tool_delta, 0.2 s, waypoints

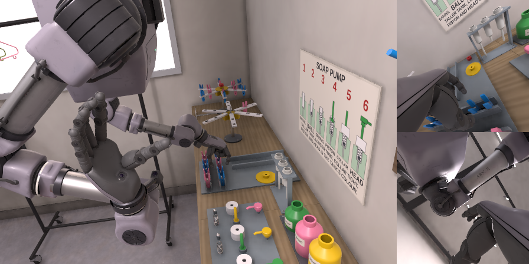R -125 161 385, 61 -75 -26, -75 -65 9, 96, tips 15 -12 123, 26 105 124, 5 106 125, -16 106 122, -40 102 103. L 0 649 1011, 0 100 0, -96 0 -27, 30, tips 15 -16 124, 23 -77 126, 5 -44 74, -11 -40 66, -27 -37 59. Base. Camera 747, -6 44 90, 99 14 0

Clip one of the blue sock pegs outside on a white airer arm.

R500500500t500500500i500500500m500500500r500500500 L500500504500500500499t500499500i500501500m500500499r500500500l500500500 B500500500
